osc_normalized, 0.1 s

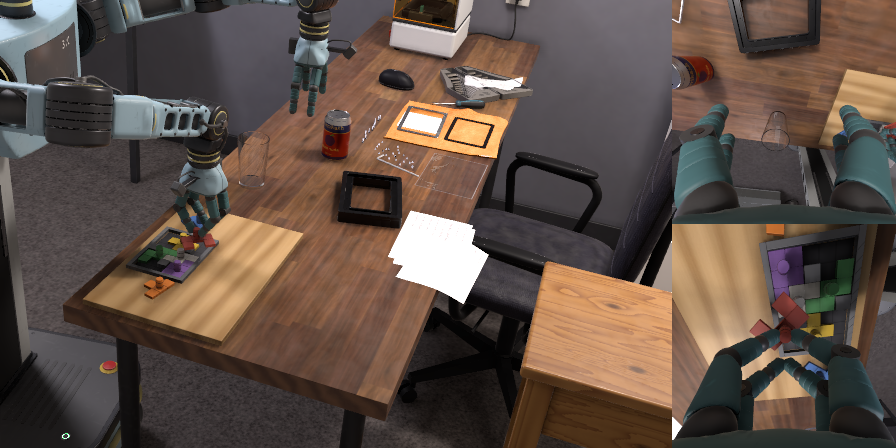R 431 -62 827, 1 0 -100, -96 28 -1, 8, tips 18 -10 130, 19 14 130, -19 6 130, -19 -6 130. L 561 247 990, 0 0 -100, 0 -100 0, 112, tips 19 66 131, 19 -66 131, -19 -66 131, -19 66 131. Base. Camera 839 -1372 1659, -10 85 -51, 98 17 9

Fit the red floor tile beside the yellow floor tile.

[-0.108, 0.041, 0.000, -0.002, 0.003, 0.261, 1.00, 0.000, 0.000, 0.000, 0.000, 0.000, 0.000, 0.000, 0.000, 0.000, 0.000, 0.000, 0.000, 0.000, 0.000, 0.000, 0.000, 0.000, 0.000, -1.00, 0.000, 0.000, 0.000, 0.000, 0.000, 0.000, 0.000, 0.000, 0.000, 0.000, 0.000, 0.000, 0.000, 0.000, 0.000]
